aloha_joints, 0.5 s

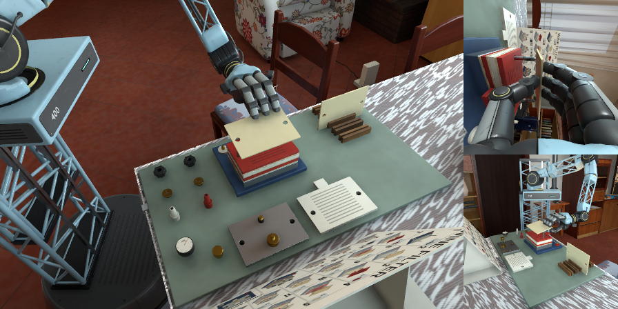R joints -61 68 -34 112 -60 60 162, 646 48 167, 41 -91 -7, 3 -7 100, 0, tips 0 -12 175, 30 9 178, 0 9 177, -30 10 177. Torso joints 547. Base. Camera 630 -607 709, -9 68 -73, 100 3 -9
[-1.066, 1.191, -0.587, 1.952, -1.052, 1.042, 2.834, 0.00, 0.000, -0.012, 0.175, 0.030, 0.009, 0.178, 0.000, 0.009, 0.177, -0.030, 0.010, 0.177, 0.547, 0.000, 0.000, 0.000]

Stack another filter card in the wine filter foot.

[-1.052, 1.198, -0.568, 1.950, -1.051, 0.985, 2.850, 0.00, 0.000, 0.004, 0.167, 0.030, 0.001, 0.174, 0.000, 0.001, 0.174, -0.030, 0.001, 0.173, 0.547, 0.000, 0.000, 0.000]
